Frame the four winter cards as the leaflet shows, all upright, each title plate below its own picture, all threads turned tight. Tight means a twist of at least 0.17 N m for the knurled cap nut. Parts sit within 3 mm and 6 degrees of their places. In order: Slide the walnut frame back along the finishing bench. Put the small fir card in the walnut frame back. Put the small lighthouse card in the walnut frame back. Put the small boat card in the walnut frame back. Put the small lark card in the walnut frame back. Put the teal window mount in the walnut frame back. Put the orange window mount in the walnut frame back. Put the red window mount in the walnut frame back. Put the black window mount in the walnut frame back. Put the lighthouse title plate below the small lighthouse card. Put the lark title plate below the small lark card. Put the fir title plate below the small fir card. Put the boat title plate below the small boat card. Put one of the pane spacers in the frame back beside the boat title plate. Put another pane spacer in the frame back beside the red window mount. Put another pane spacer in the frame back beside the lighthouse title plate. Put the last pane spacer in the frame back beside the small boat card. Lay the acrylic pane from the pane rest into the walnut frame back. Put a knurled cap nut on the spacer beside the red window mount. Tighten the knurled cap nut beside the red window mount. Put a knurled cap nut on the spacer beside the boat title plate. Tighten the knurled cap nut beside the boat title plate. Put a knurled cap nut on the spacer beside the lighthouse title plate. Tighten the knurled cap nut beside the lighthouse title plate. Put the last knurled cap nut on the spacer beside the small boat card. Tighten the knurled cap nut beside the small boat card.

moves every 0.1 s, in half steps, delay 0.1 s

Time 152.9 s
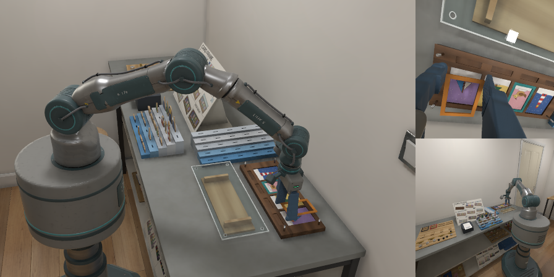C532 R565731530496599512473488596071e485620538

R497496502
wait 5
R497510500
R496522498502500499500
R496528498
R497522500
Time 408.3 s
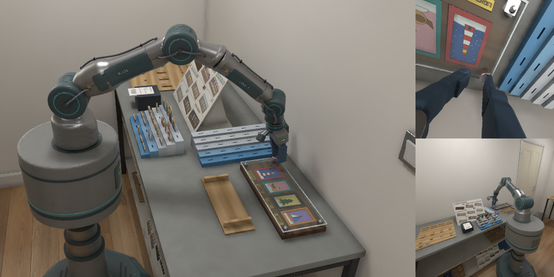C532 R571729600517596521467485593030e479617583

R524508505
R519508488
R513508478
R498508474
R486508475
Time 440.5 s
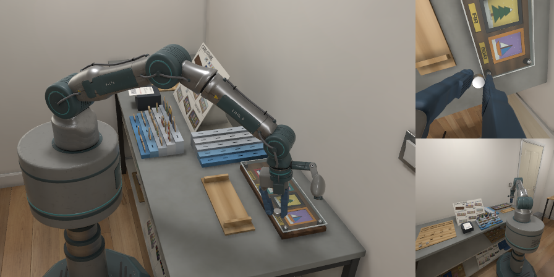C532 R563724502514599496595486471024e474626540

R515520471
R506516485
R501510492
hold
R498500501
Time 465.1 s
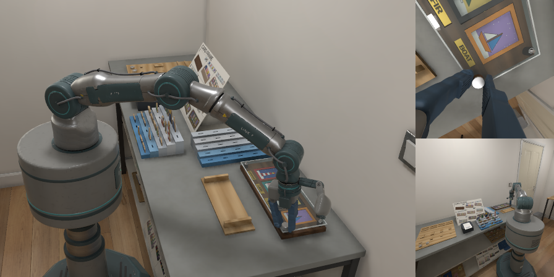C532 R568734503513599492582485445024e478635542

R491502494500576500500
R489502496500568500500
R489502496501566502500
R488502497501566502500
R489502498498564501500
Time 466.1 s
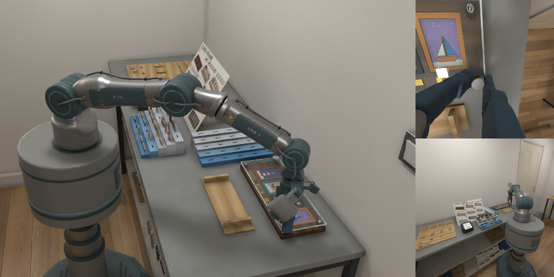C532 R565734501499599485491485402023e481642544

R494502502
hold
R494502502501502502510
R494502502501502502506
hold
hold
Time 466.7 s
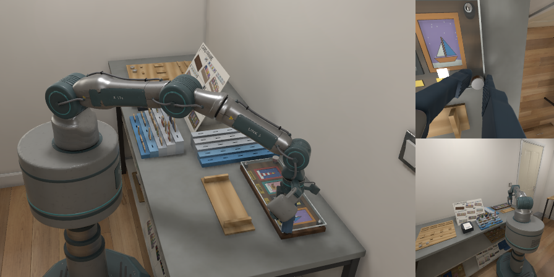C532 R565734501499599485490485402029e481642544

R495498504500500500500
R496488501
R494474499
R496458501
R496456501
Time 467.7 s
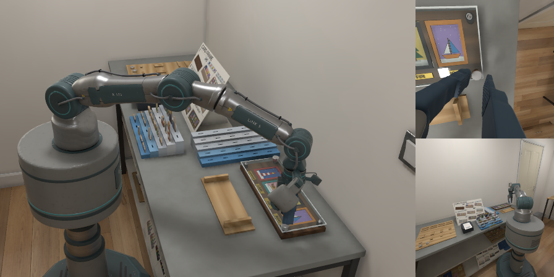C532 R565725501499599485490485402029e480637544

hold
hold
hold
B500503500
B498512500
B496525500
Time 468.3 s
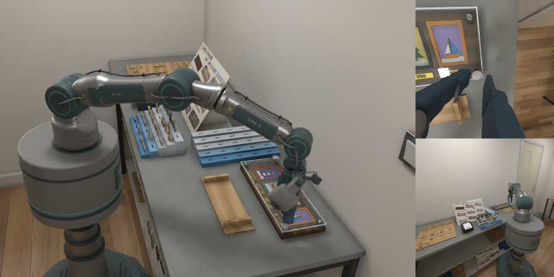C532 R565725501498599485490485402029e480637544

B494539500
B492550500
B491559500
R496498501 B490565500
B490567500
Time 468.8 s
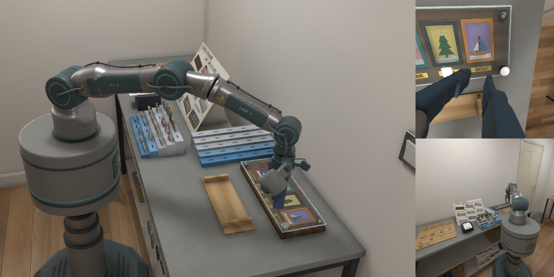C532 R559724521498599485490485402029e474636564

B490566501
B491561501
B492554500
B493543500
B495531500
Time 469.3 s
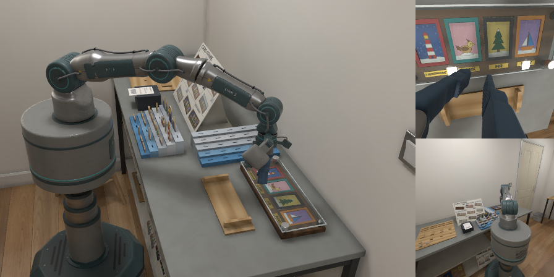C532 R550724552499599485490485402029e465637594

B497517500
hold
hold
hold
hold
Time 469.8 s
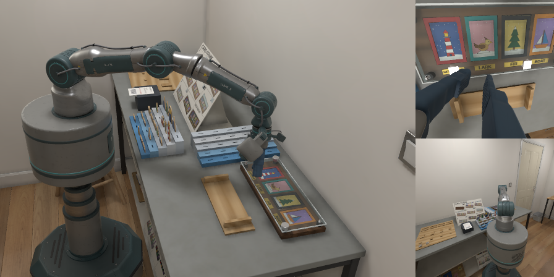C532 R548725559498599485490485402029e462637602

hold
hold
hold
R490478513500498500500
R482458529500494500500
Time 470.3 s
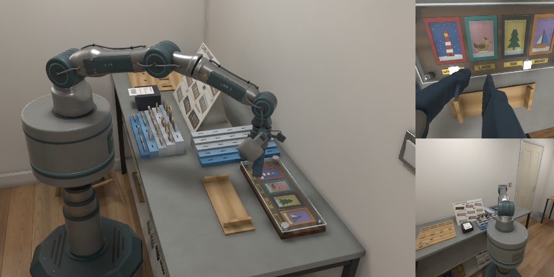C532 R548725559498599485490485402029e462637602

R465440559499480498500
R448440587500466500500
R437444608500456500500
R434454615501452502500
R433462617501452502500
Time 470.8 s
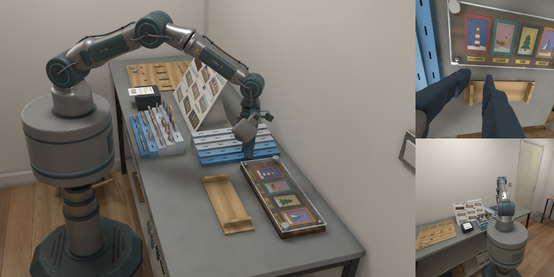C532 R539713575502599485511485402029e454610611

R434466618501452502500
R432470619501454502500
R432474622501454502500
R434478621501454502500
R434480621501456502500
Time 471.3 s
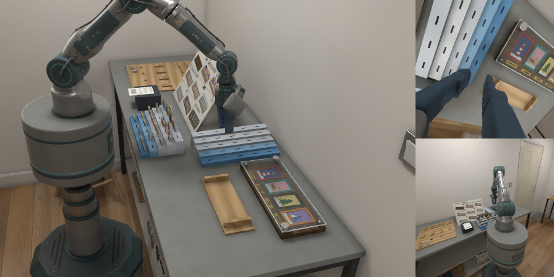C532 R522705604508599486549484414029e439588626

R434482621501456502500
R432484622503456500500
R432486622503454500500
R435486622501454502500
R435488622501456502500
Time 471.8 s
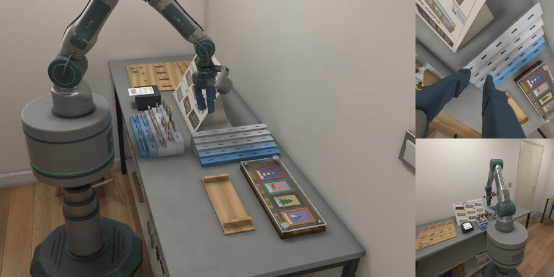C532 R505702635513599490578484440029e425576639

R435490622501456502500
R435492622501456502500
R435494622503456500500
R435496622504456502500
R435496622504454502500
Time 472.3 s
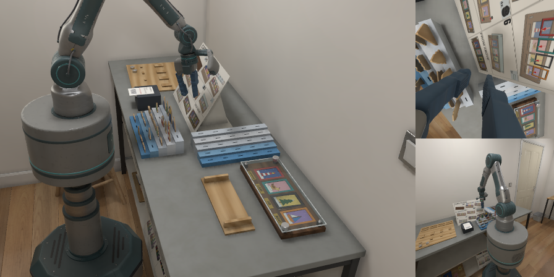C532 R487700668515599496596484478029e410570652

R436498624501454502500
R435498625501454502500
R433500624501456502500
R435502622504456502500
R435504622504454502500
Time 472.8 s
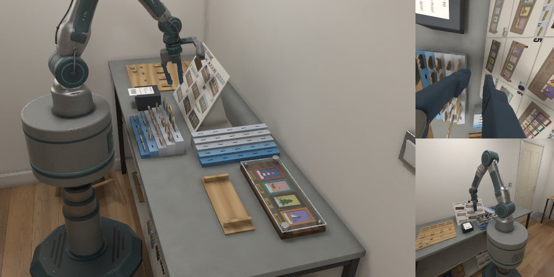C532 R472700696516599500598485513029e405569659

R436504624502454503500
R436504624501454502500
R436508624503454500500
R435510622504454502500
R433510624502454503500
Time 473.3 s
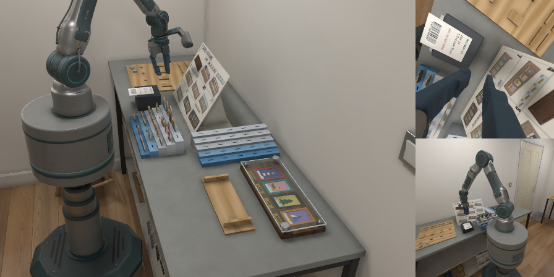C532 R456701726514599506585485550029e401571672

R435512622501454502500
R433514624503452500500
R435516622504452502500
R435518622502452503500
R435520622501452502500
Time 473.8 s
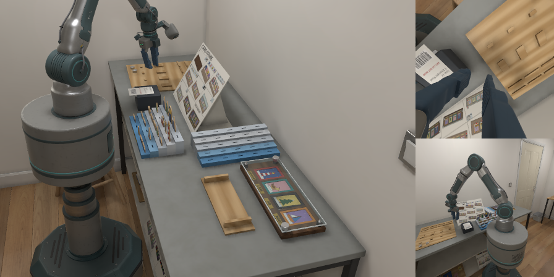C532 R439705757510599511559486580029e398578687

R433524624503452500500
R434526621504452502500
R435530620504450502500
R435534620501450502500
R437538618503450500500
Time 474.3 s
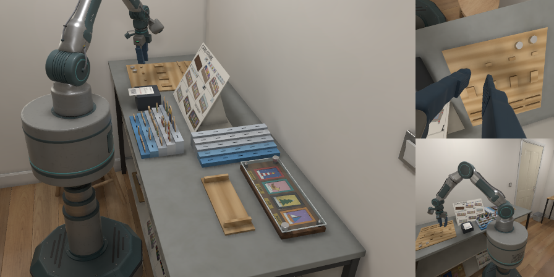C532 R421712790503599514516486598029e394594710

R437546616504450502500
R442550605504452502500
R450554586501462502500
R463550563503476500500
R477542540
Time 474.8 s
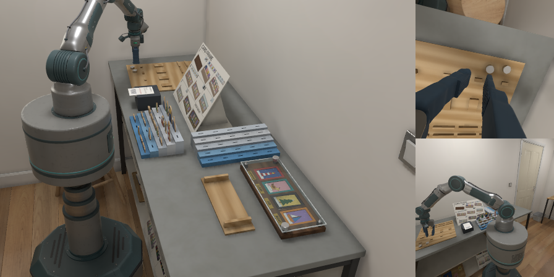C532 R407723813497599513481487597029e391611724

R489530521
R494520509
R496512505
R497506502
hold
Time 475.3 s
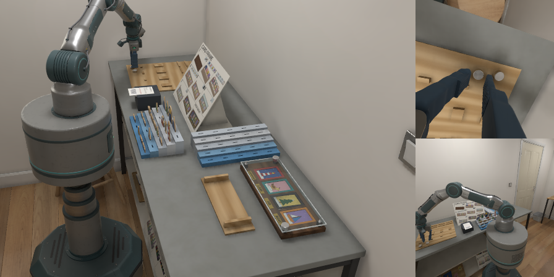C532 R404731819497599514476486596029e390620729

hold
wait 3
R501498494
hold
hold
hold
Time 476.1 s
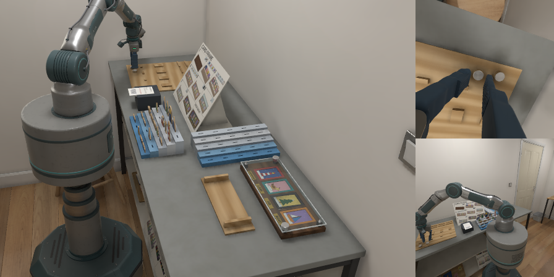C532 R404732819497599514477485596029e390620729

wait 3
R497508500500498500500
R497522502
R497528502
R498524501
R499518498
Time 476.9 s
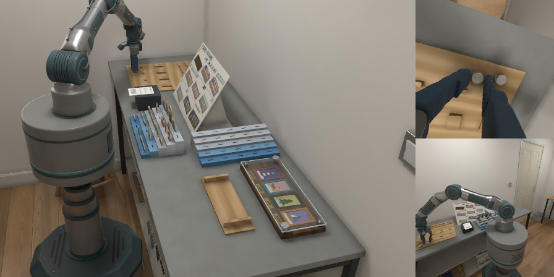C532 R404736820496599514476486596029e390623730

R498516497
R498512497
R499508496
hold
hold
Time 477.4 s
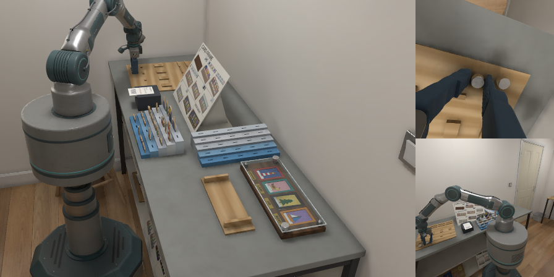C532 R404740820496599514476485596029e390625731

hold
R499498498500500500492
hold
hold
hold
hold
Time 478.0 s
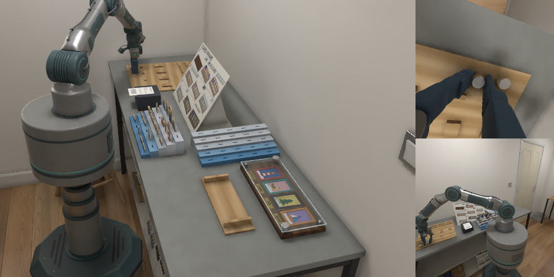C532 R404740820496599514476485596024e390626731

hold
R498496497500500500495
hold
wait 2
R499480498
R499464498
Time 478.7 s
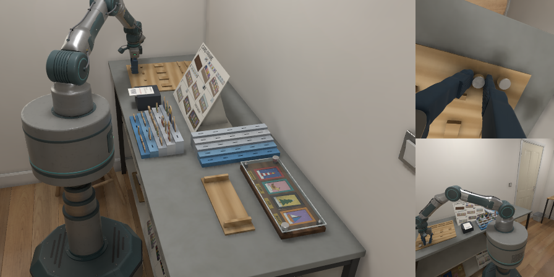C532 R404740820496599514476486596024e390625731

R499458498
R498466497
R499476498
R499482498
hold
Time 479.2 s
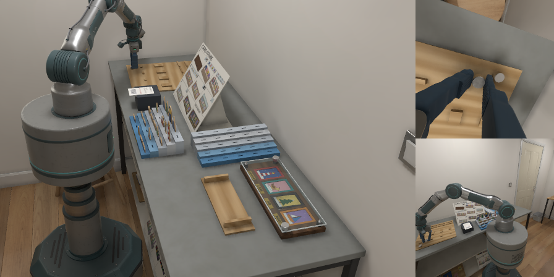C532 R404733820496599514476485596024e390621729

R499494498
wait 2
R505478486
R515458471500496500500
R534440439500488500500
R549440410500480500500
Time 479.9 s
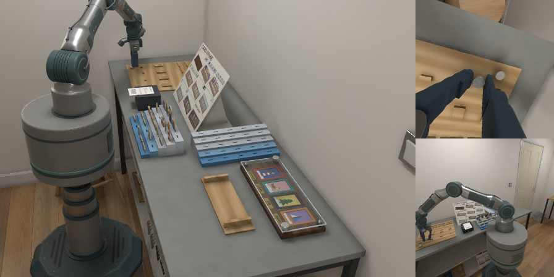C532 R406729818496599514475485596024e391617727

R559444390500476500500
R560454381498474501500
R561462378498474501500
R559466377497474500500
R560468374497474500500
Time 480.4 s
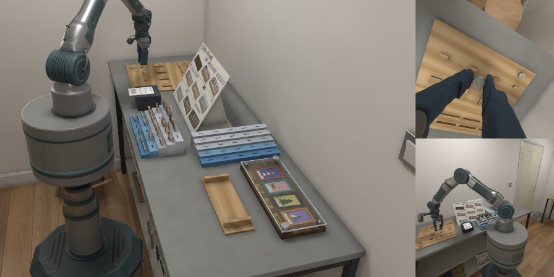C532 R420717792493599514456484589024e398596710

R558472375497474500500
R560474374497476500500
R559476372497476500500
R559476372498476501500
R559478372498474501500
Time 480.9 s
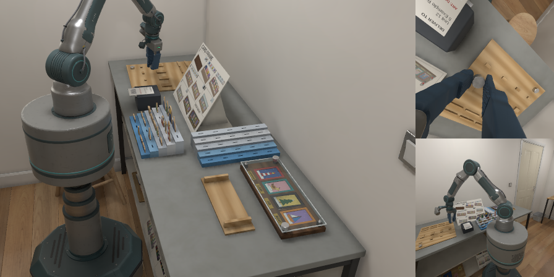C532 R435710761491599512438485577024e404583692

R559480372497474500500
R559482372497476500500
R559482372499476498500
R559484372499476498500
R560486371497474500500
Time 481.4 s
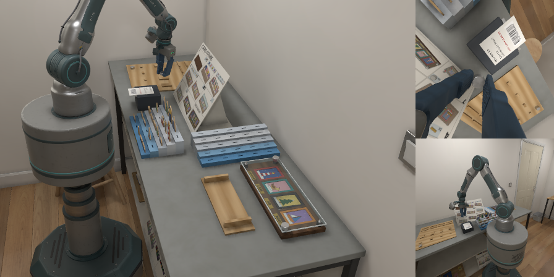C532 R451706730488599511423484562024e409576675

R560488371497474500500
R561490373497474500500
R561490373497476500500
R563492372497476500500
R566494372499476498500
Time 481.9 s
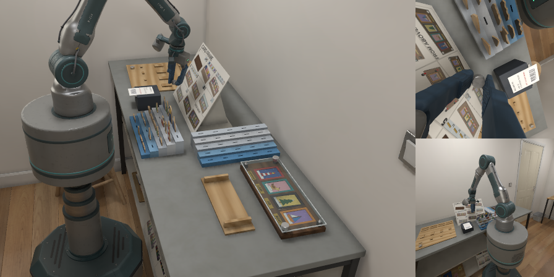C532 R466703698486599508411484544024e414573661

R566496372499474498500
R567496373497474500500
R568500375496474498500
R569504377496474498500
R572506377497474500500
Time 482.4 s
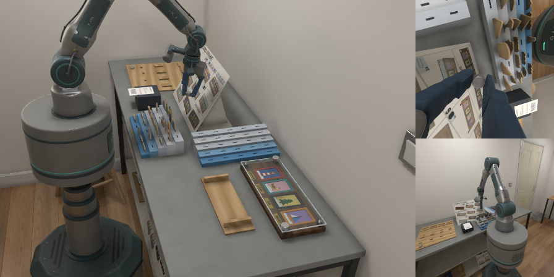C532 R483702667485599505404484523024e423576649

R573508379497474500500
R576512379499474498500
R578514381499472498500
R580520384499472498500
R582524387496472498500
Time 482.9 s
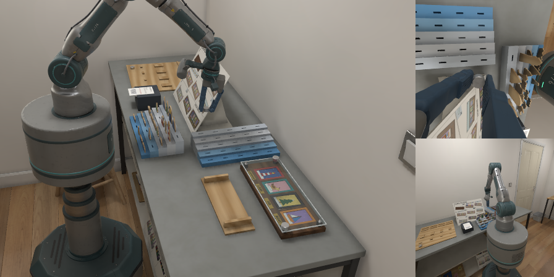C532 R502705637484599502401484501024e435584637

R585532390498472497500
R586536395498472497500
R585546400499474498500
R585552410499474498500
R572558430498480497500
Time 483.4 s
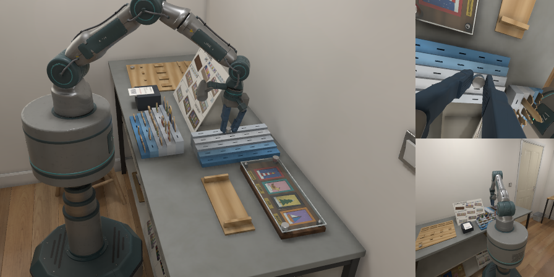C532 R523713610485599498404485477024e451601625

R555556450498486497500
R534546472
R519534485
R511522494
R504514499
